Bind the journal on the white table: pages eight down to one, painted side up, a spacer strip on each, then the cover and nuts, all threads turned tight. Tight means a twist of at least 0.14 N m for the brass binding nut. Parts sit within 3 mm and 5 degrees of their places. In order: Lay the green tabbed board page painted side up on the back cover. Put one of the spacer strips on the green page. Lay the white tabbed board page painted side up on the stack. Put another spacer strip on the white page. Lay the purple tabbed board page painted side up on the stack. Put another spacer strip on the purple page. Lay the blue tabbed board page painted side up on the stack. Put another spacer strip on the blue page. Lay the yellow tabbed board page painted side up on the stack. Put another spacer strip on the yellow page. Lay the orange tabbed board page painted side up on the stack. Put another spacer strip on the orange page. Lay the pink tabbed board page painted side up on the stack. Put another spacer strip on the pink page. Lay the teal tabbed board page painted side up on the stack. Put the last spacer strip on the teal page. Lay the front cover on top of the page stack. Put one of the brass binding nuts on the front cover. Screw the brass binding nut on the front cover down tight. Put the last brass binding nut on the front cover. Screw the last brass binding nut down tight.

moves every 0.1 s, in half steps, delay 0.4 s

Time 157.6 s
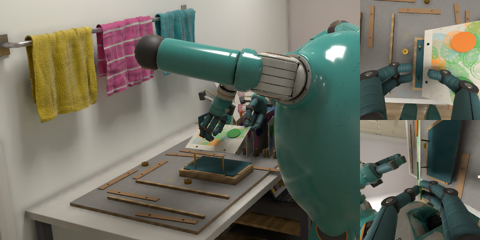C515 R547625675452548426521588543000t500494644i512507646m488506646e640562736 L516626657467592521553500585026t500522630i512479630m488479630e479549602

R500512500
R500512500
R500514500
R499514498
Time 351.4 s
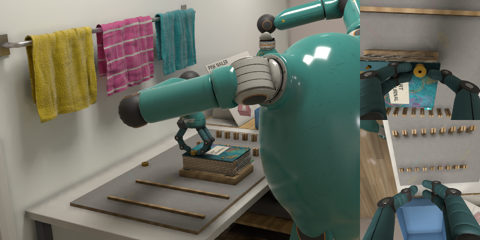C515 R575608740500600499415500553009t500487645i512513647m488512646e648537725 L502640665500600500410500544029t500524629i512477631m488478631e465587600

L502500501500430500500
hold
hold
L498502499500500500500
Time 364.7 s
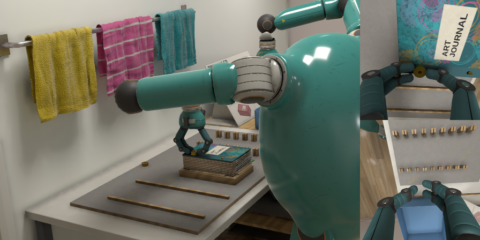C515 R575608740500600499415500553009t500487645i512513647m488512646e648537725 L502641665500600500586499449020t500519630i512482631m488481631e463577601

Li500499500m500505500
Lt500496499i500503499m500502499
Lt500490496i500508497m500506497
Lt500485493i500512494m500510494
Lt500485492i500514493m500511493
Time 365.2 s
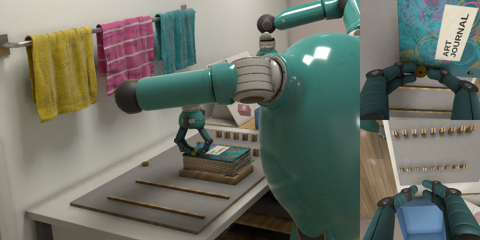C515 R575608740500600499415500553009t500487645i512513647m488512646e648537725 L502641665500600500586500449018t500522630i512486631m488487631e463577601

L502502501500510500500t500485492i500515492m500513492
L502502501500520500500
L502502501500524500500i500516492
L502502501500524500500
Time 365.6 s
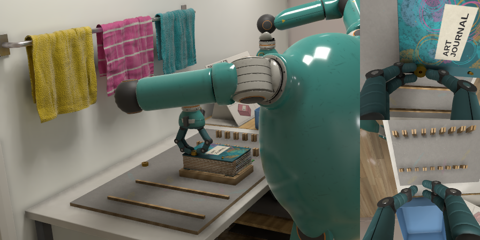C515 R575608740500600499415500553009t500487645i512513647m488512646e648537725 L502641665500600500586500449015t500519629i512486631m488488631e463577601

L502502501500518500500
L502502501500512500500
L502502501500510500500
L502502501500510500500
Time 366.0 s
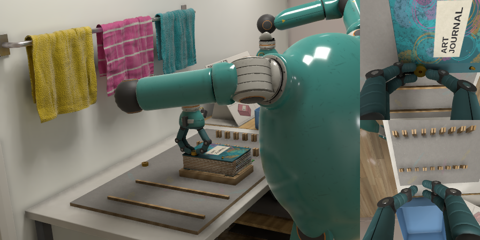C515 R575608740500600499415500553009t500487645i512513647m488512646e648537725 L502641665500600500578500437015t500519629i512485631m488488631e463577601

L502502501500510500500
L502502501500510500500
L504502501500516500500
L504502501500522500500
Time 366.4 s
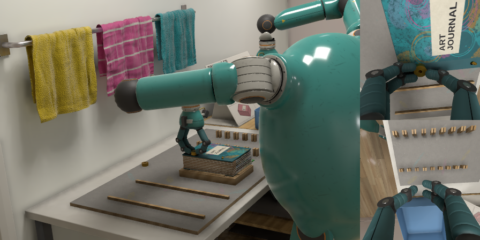C515 R575608740500600499415500553009t500487645i512513647m488512646e648537725 L502641665500600500573500432015t500519629i512485632m488489631e463577601

L504502501500524500500i500517490m500510493
L504502501500524500500
L504502501498526499500
L506502502498526499500m500508495
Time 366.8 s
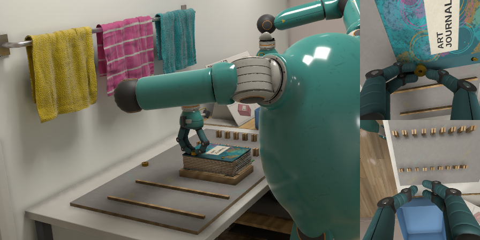C515 R574608740500600499415500553009t500487645i512513647m488512646e648537725 L501641665500600500567500426014t500519629i512485632m488490631e463577601

L506502502500524500500t500485491m500505498
L506502502500524500500
L506502500500526500500i500519489m500502500
L506502500500526500500
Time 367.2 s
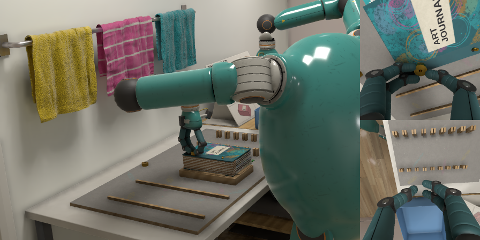C515 R574608740500600499415500553009t500487645i512513647m488512646e648537725 L501641665500600499551499414012t500518630i512485632m488494628e463576601

L506502502501520498500i500520488m500500501
L506504502501514498500
L500500500500496500500
Li500520487m500499502
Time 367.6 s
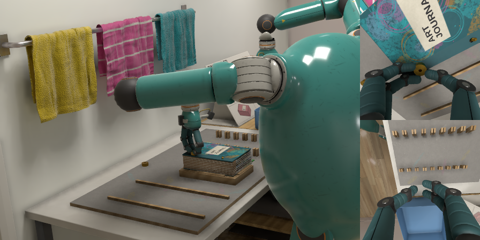C515 R574608740500600499415500553009t500487645i512513647m488512646e648537725 L501641665500600500536500407010t500517629i512484632m488496627e463576601

L502500501499498502500
hold
hold
L502500501500508500500m500498502
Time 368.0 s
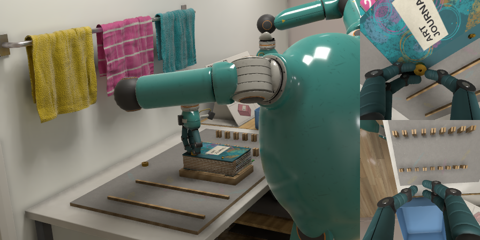C515 R575608740500600499415500553009t500487645i512513647m488512646e648537725 L501641665500600500535500406010t500517629i512484632m488495628e463576601

L500500500500516500500
L500500500500518500500i500521486m500497503
L502502501500518500500
L502502501501514498500
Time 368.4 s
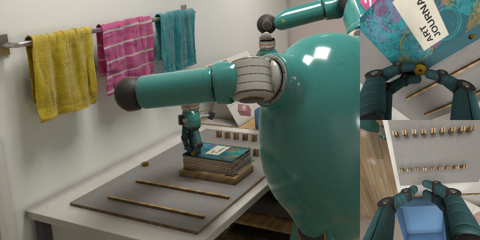C515 R575608740500600499415500553009t500487645i512513647m488512646e648537725 L501641665499600500534500406010t500517630i512484632m488496628e463576601

L502502501501510498500
L502502501500508500500
L500500500500500500500i500522485m500496504
hold
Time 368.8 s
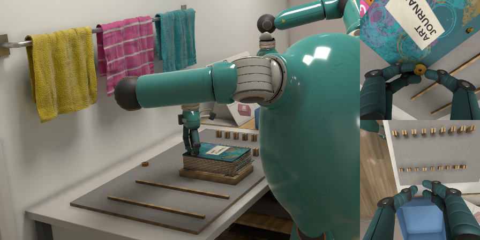C515 R575608740500600499415500553009t500487645i512513647m488512646e648537725 L501641665499600500522500402010t500517629i512484632m488496628e463575601

hold
hold
hold
Li500519488m500495504
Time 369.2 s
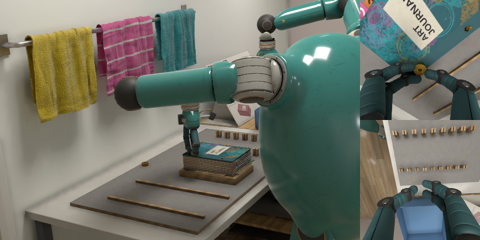C515 R575608740500600499415500553009t500487645i512513647m488512646e648537725 L501641665499600500521500402010t500517629i512484632m488496628e463575601

Lt500493496i500511494m500498502
Lt500501500i500501500m500499500
Lt500502500i500499500m500498500
Lt500503500i500497500m500497500
Lt500504500i500496499m500495500
Lt500509500i500492499m500484501
Li500491499m500482502
Lt500505500i500495499m500480502
Li500499499m500489501
Lm500496501
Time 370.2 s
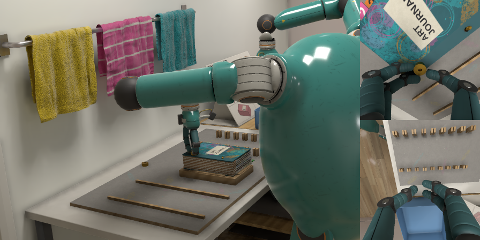C515 R575608740500600499415500553009t500487645i512513647m488512646e648537725 L501641665500600500521500402017t500520629i512480632m488493628e463575601

Lt500499500m500501501
hold
L500490500
L500476500
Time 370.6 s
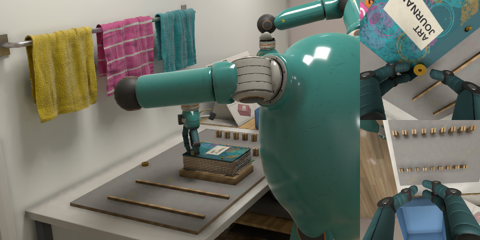C515 R575608740500600499415500553009t500487645i512513647m488512646e648537725 L501641665500600500521500402035t500527629i512475631m488474630e463575601

L500460500
L500452500
L500462500
L500482500
hold
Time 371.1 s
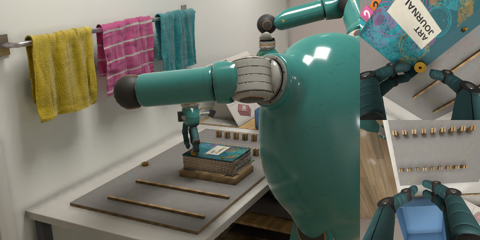C515 R575608740500600499415500553009t500487645i512513647m488512646e648537725 L501637665500600500521500402034t500526629i512475631m488475631e463574601

L500500500
hold
L497502503500492500500
L494504507500480500500
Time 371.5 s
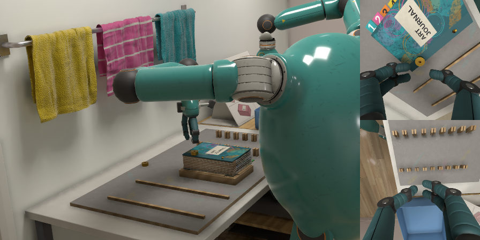C515 R575608740500600499415500553009t500487645i512513647m488512646e648537725 L501631665500600500521500402034t500526629i512475631m488475631e462570601

L487508511500458500500
L479510517500434500500
L471512523500420500500
L470514525501414502500
L470514525501410502500
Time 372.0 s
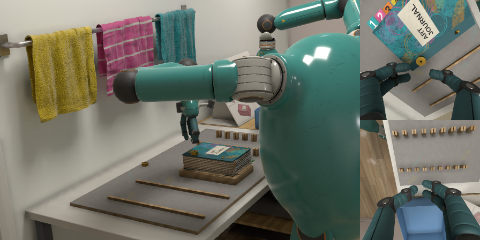C515 R575608740500600499415500553009t500487645i512513647m488512646e648537725 L500631666500600500531500405034t500526629i512475631m488475631e462571601

L468514524501408502500
L468514524502408501500
L470516525502410501500
L468516524500410500500
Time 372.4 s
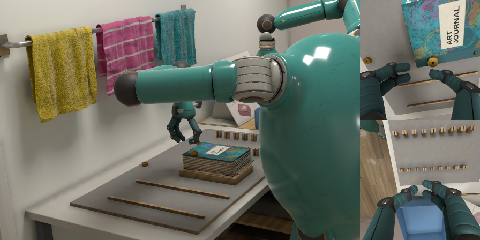C515 R575608740500600499415500553009t500487645i512513647m488512646e648537725 L494634671500600500579500439034t500526629i512475631m488475631e463573603

L468514524499410502500
L468514524501408502500
L470514525501410502500
L470514525502410501500
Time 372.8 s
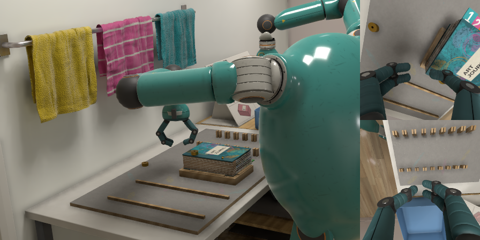C515 R575608740500600499415500553009t500487645i512513647m488512646e648537725 L488637676500600500600500503034t500526629i512475631m488475631e464576605

L470512525502410501500
L468514524502408501500
L468514524499410502500
L470514525499410502500
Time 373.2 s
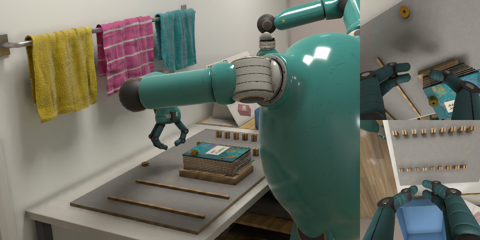C515 R575608740500600499415500553009t500487645i512513647m488512646e648537725 L482640681500600500581500558034t500526629i512475631m488475631e465578608

L470514527501408502500
L470514525502410501500
L468514524502410501500
L468514524501410502500
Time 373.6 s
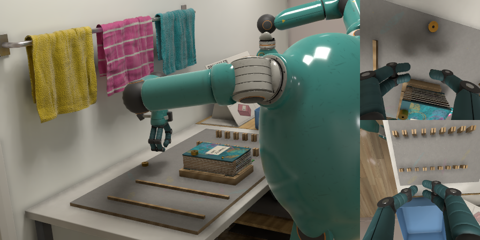C515 R575608740500600499415500553009t500487645i512513647m488512646e648537725 L475643686500600500527500596034t500526629i512475631m488475631e467580612

L470512527501410502500
L470512525502414501500
L473510522502424501500
L479508515499442502500
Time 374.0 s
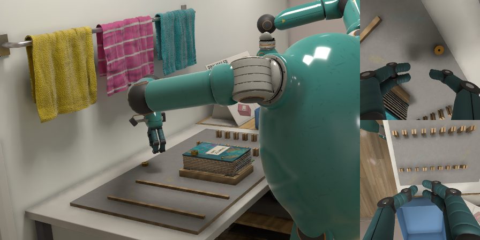C515 R575608740500600499415500553009t500487645i512513647m488512646e648537725 L467647692500600500453500588034t500526629i512475631m488475631e471583618

L487504511499462502500
L495504505502480501500
hold
hold
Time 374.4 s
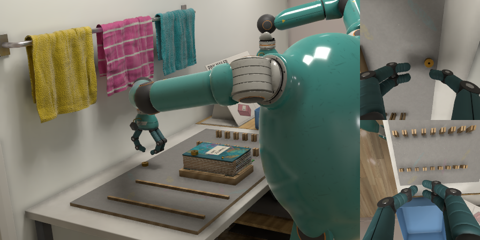C515 R575608740500600499415500553009t500487645i512513647m488512646e648537725 L462649696500600500411500546034t500526629i512475631m488475631e475584624

hold
hold
L495508503
L493520504
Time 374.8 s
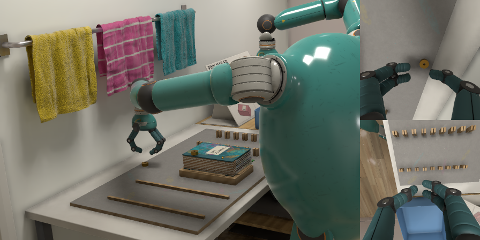C515 R575608740500600499415500553009t500487645i512513647m488512646e648537725 L461650697500600500406500534034t500526629i512475631m488475631e476584624

L490538507
L487548509498500501500
L490542506
L497528503
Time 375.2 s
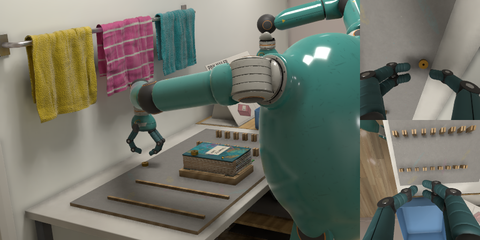C515 R575608740500600499415500553009t500487645i512513647m488512646e648537725 L460651698500600500406500534034t500526629i512475631m488475631e476584625

L498518501
L500510500
hold
L500500500
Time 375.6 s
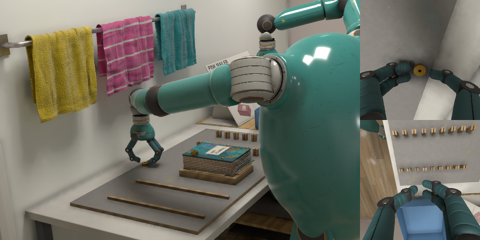C515 R575608740500600499415500553009t500487645i512513647m488512646e648538725 L458660699500600499406500534034t500526629i512475631m488475631e480588629

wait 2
Lt500496500i500505500m500505500
hold
Lt500496500i500505500m500505500
Lt500497500i500505500m500505500
Li500505500m500505500
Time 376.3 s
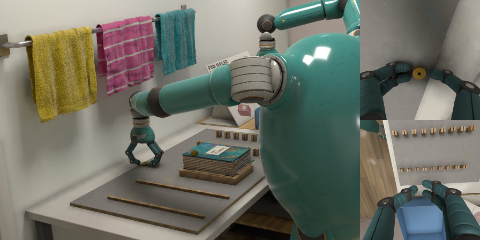C515 R575608740500600499415500553009t500487645i512513647m488512646e648537725 L458662699500600499406500534034t500526629i512475631m488475631e481589630

Lt500498500i500505500m500505500
Lt500497500i500505500m500505500
Lt500496500i500505500m500505500
Lt500501500i500501500m500503500
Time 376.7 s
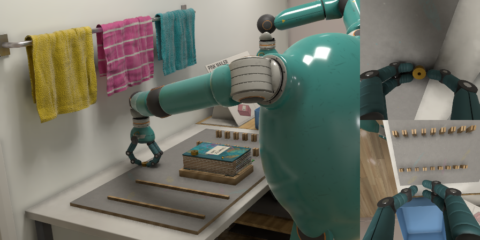C515 R575608740500600499415500553009t500487645i512513647m488512646e648537725 L458662699500600499406500534023t500521629i512481631m488481631e481589630

Lt500498498i500502498m500502498
Lt500495496i500504497m500504497
hold
L500498500t500494498i500505498m500505498
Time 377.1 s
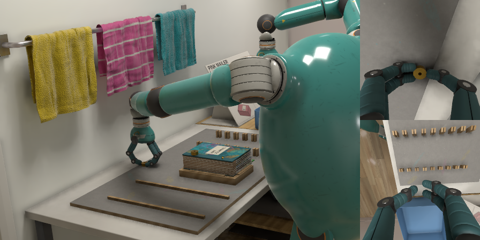C515 R575608740500600499415500553009t500487645i512513647m488512646e648537725 L458662699500600499406500534017t500520630i512485631m488485631e481589630

L500494500
L507482496
L522470489500498500500
L541458478501494498500
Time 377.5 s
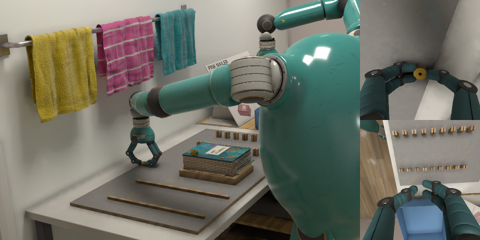C515 R575608740500600499415500553009t500487645i512513647m488512646e648537725 L458662699500600499406500534016t500519628i512486630m488486631e481589630

L564446466501492498500m500506497
L577438455500490500500t500494497i500506497m500507496
L587434448498490499500t500493497
L592434447499488498500
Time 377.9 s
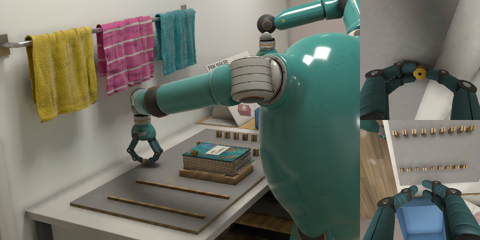C515 R575608740500600499415500553009t500487645i512513647m488512646e648537725 L461657698500600500406500533016t500519629i512486631m488486631e476587624

L596440448499488498500
L596452446499488498500
L599470443499488498500
L604488442499486498500
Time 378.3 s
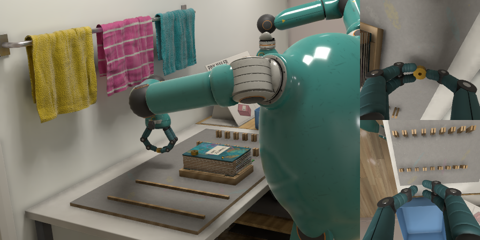C515 R575608740500600499415500553009t500487645i512513647m488512646e648537725 L477643688499600500404499527015t500518629i512486630m488486631e468583613

L608502441499486498500
L606510442498486499500
L594510445498488499500
L575508457499490498500
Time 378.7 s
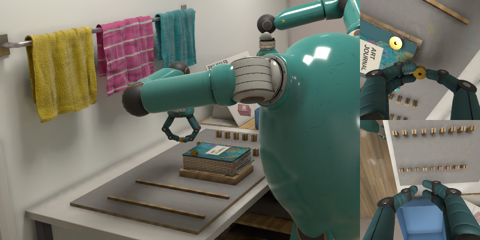C515 R575608740500600499415500553009t500487645i512513647m488512646e648537725 L495634678499600500402499519015t500518629i512486630m488486631e466582609

L549506472499494498500
L527504487
L510502494
hold
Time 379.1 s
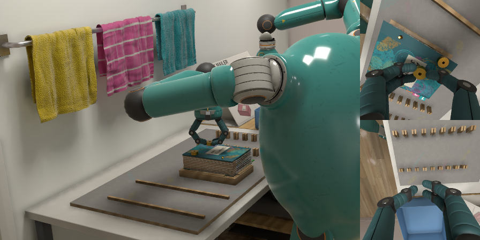C515 R575608740500600499415500553009t500487645i512513647m488512646e648537725 L519636664499600500400499508015t500518629i512486630m488486631e469587611

hold
L500500500
hold
hold
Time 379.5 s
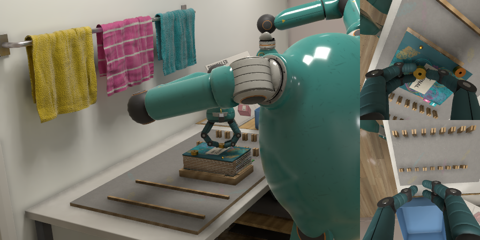C515 R575608740500600499415500553009t500487645i512513647m488512646e648537725 L525636662500600500400500506015t500518629i512486630m488486631e469588612

L500500494500490500500
L499502483500480500500
L498504468500464500500
L499506460500452500500e490504470
L499506460500452500500
L499508466500460500500m500508495
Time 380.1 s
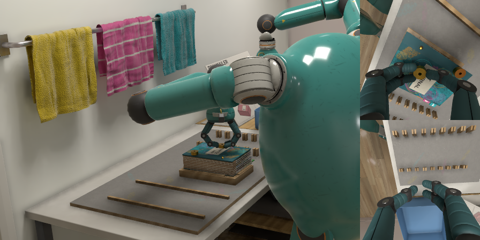C515 R575608740500600499415500553009t500487645i512513647m488512646e648537725 L525636661500600500400500504015t500518629i512486630m488486631e469588612

L500510479500476500500
L498510491
L500510500498498499500
L500508500
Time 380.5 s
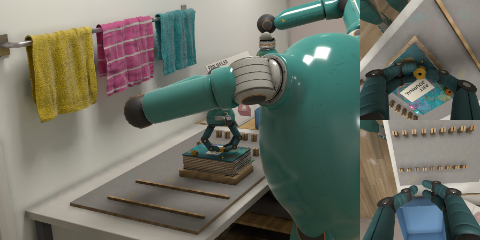C515 R575608740499600500415500553009t500487645i512513647m488512646e648537725 L524637654500600500404500473015t500518629i512486630m488486631e467589606

L500506500500500500500
L500504500
hold
hold
